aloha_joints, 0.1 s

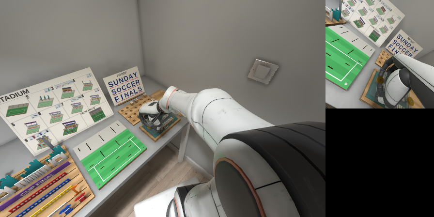R joints 12 -14 140 34 36 -78, 474 7 42, 0 0 -100, 92 40 0, 9, tips 19 45 155, 29 87 157, 9 63 98, -14 59 88, -31 58 80. Torso joints 370. Camera 16 125 637, 66 -27 -70, -38 -92 0
[0.214, -0.250, 2.438, 0.594, 0.620, -1.360, 0.06, 0.019, 0.045, 0.155, 0.029, 0.087, 0.157, 0.009, 0.063, 0.098, -0.014, 0.059, 0.088, -0.031, 0.058, 0.080, 0.370]

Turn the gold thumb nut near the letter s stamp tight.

[0.213, -0.251, 2.439, 0.594, 0.619, -1.357, 0.00, 0.026, 0.052, 0.152, 0.026, 0.081, 0.154, 0.009, 0.063, 0.098, -0.014, 0.059, 0.087, -0.030, 0.058, 0.080, 0.370]
